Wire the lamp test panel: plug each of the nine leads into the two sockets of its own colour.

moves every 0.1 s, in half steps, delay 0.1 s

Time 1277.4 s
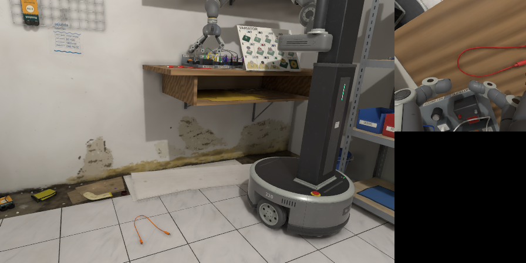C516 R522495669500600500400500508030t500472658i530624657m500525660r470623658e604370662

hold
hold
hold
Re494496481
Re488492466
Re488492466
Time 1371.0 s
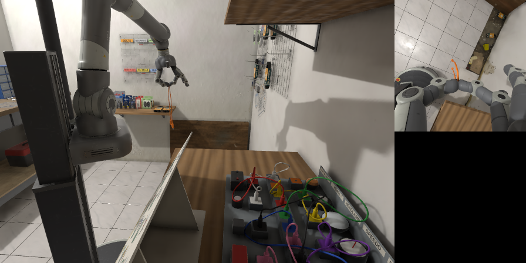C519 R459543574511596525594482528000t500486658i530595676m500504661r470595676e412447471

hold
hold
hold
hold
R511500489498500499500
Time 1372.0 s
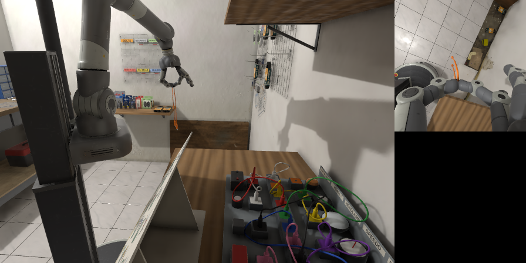C519 R468543566513597521594481528000t500486658i530595676m500504661r470595676e413447469

R541496461492502497500
R540498462492502497500
R541498461494502495500
R542498462495502496500
R540498462494502498500
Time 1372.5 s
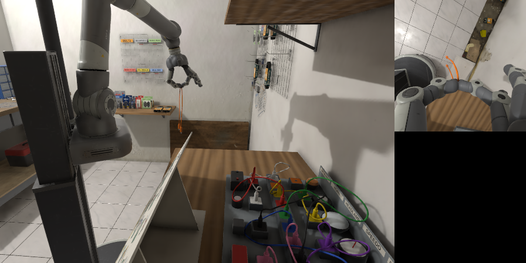C519 R480542555517597515594479527000t500486658i530595676m500504661r470595676e414447467

R540498462492504497500
R541498464492502497500
R542496462492502497500
R541498461494502495500
R540498462494502495500
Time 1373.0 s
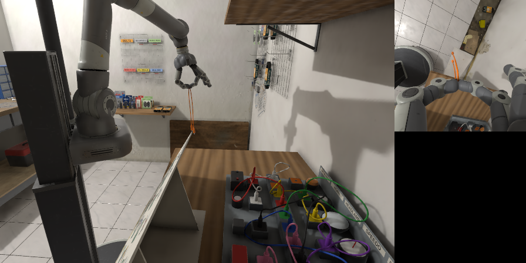C519 R491542545520598509594479526000t500486658i530595676m500504661r470595676e416447467

R540498462494502495500
R541498464497500495500
R541500464498498493500
R541498461499496492500
R541500464501494488500
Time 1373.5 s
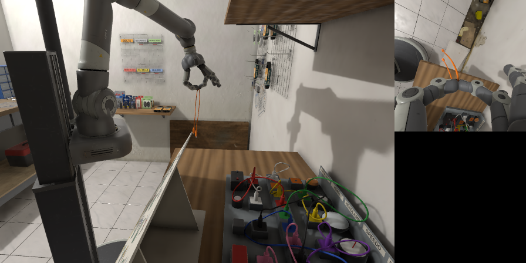C519 R502541535525597505593475528000t500486658i530595676m500504661r470595676e417447466

R542500462504496488500
R542500462504494488500
R540500462503492487500
R541500464503494487500
R542500462504494488500
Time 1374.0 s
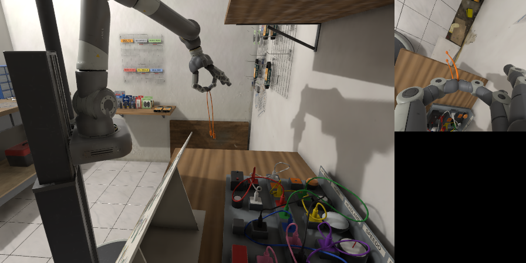C519 R516541524536593510587462533000t500486658i530595676m500504661r470595676e416446460

R542500462504494488500
R540502462504494488500
R541502464504492488500
R542502462503492487500
R542500462504494488500
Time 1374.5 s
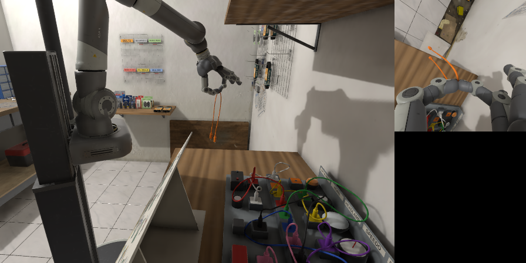C519 R527542515544588516580453537000t500486658i530595676m500504661r470595676e416445457

R542500462504494488500
R543502465505492487500
R543504465505492487500
R539502467507492488500
R536502470508490486500
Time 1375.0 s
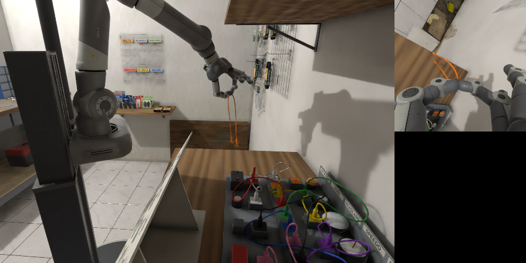C519 R539542505553581524571442539000t500486658i530595676m500504661r470595676e418445456

R531502473508490486500
R527502478509490489500
R525502481507492491500
R525504481507492491500
R525504481509490489500
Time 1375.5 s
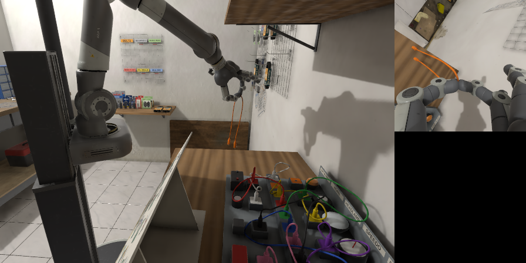C519 R547543499558573535561432540000t500486658i530595676m500504661r470595676e421446456

R526502480509490489500
R529502479510490487500
R531502476510488487500
R530502478510488487500
R525502481509492489500
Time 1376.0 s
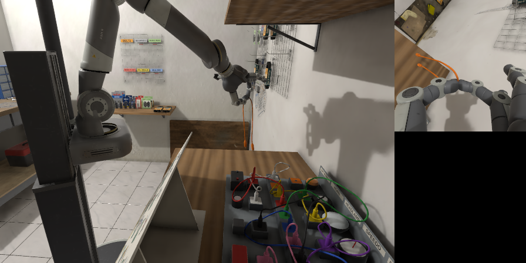C519 R556544494562563547549422540000t500486658i530595676m500504661r470595676e428447456

R513500490505496494500
hold
hold
hold
hold
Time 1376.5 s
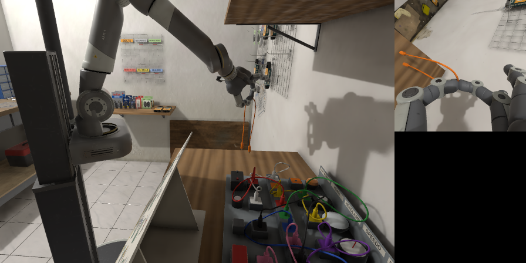C519 R558544492563559551545419538000t500486658i530595676m500504661r470595676e432448456

hold
hold
R500500500
hold
hold
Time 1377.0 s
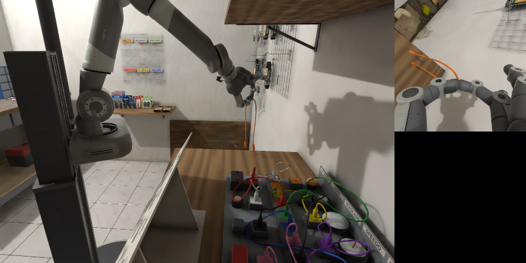C519 R558544492563559551545419538000t500486658i530595676m500504661r470595676e432448456

hold
hold
hold
hold
hold
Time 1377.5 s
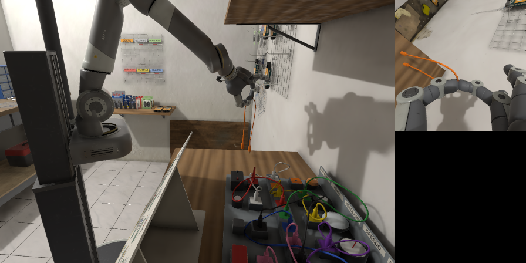C519 R558544492563559551545419538000t500486658i530595676m500504661r470595676e432448456

hold
hold
hold
hold
hold
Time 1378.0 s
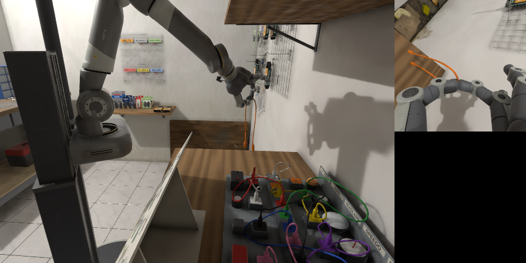C519 R558544492563559551545419538000t500486658i530595676m500504661r470595676e432448456

hold
hold
hold
hold
hold
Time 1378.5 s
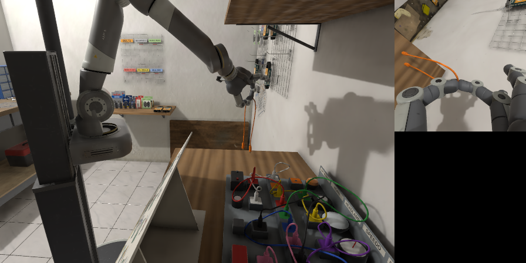C519 R558544492563559551545419538000t500486658i530595676m500504661r470595676e432448456

hold
hold
hold
hold
hold
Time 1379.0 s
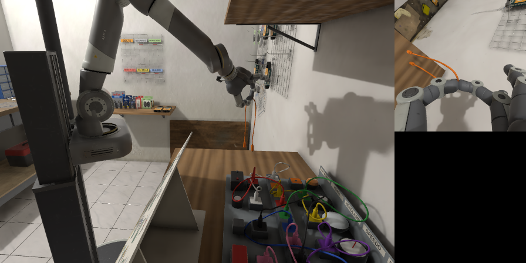C519 R558544492563559551545419538000t500486658i530595676m500504661r470595676e432448456

hold
hold
hold
hold
hold
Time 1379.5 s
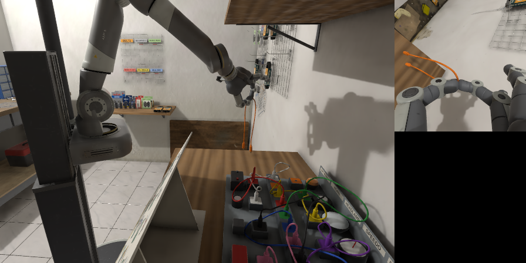C519 R558544492563559551545419538000t500486658i530595676m500504661r470595676e432448456

hold
hold
hold
hold
hold
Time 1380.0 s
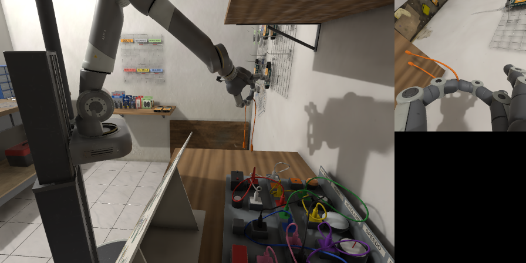C519 R558544492563559551545419538000t500486658i530595676m500504661r470595676e432448456

hold
hold
hold
hold
hold
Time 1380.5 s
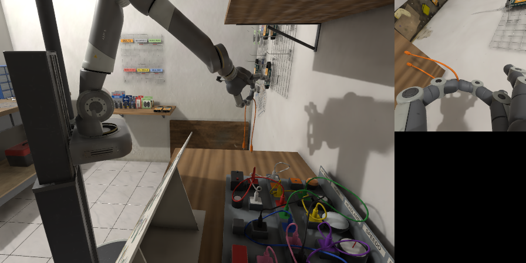C519 R558544492563559551545419538000t500486658i530595676m500504661r470595676e432448456

hold
hold
hold
hold
hold
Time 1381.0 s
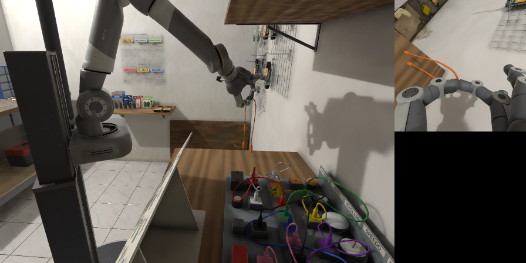C519 R558544492563559551545419538000t500486658i530595676m500504661r470595676e432448456

hold
hold
hold
hold
hold
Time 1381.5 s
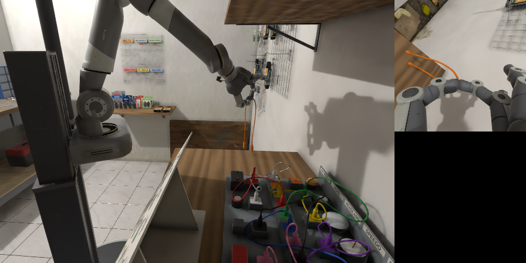C519 R558544492563559551545419538000t500486658i530595676m500504661r470595676e432448456

hold
hold
hold
hold
hold
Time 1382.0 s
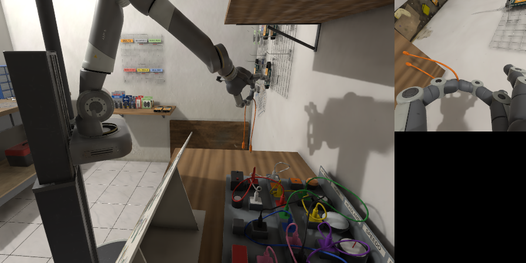C519 R558544492563559551545419538000t500486658i530595676m500504661r470595676e432448456

hold
hold
hold
hold
hold
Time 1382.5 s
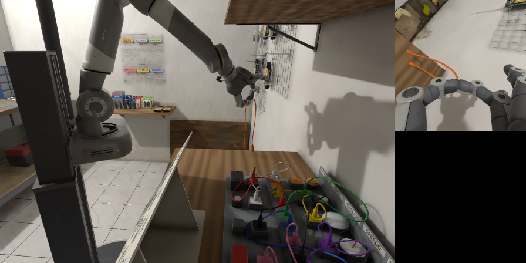C519 R558544492563559551545419538000t500486658i530595676m500504661r470595676e432448456

hold
hold
hold
hold
hold
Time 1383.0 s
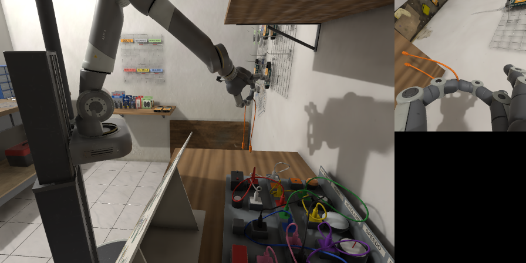C519 R558544492563559551545419538000t500486658i530595676m500504661r470595676e432448456

hold
hold
hold
hold
hold
